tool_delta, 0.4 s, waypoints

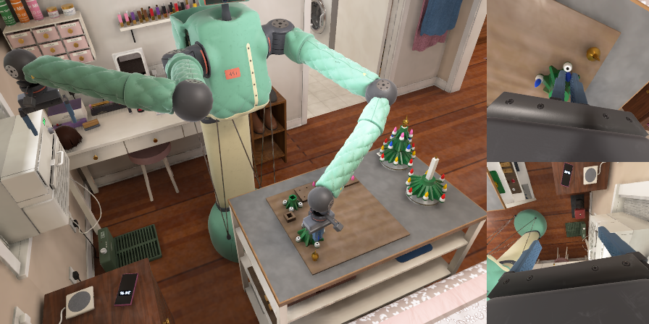R -666 584 931, 0 100 0, -88 0 -47, 110. L 189 1104 823, 0 100 0, -88 0 -47, 11. Base. Camera 1977, -6 65 76, 100 9 0

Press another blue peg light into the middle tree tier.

R500500500500500500500 L501500523500500500489 B500500500
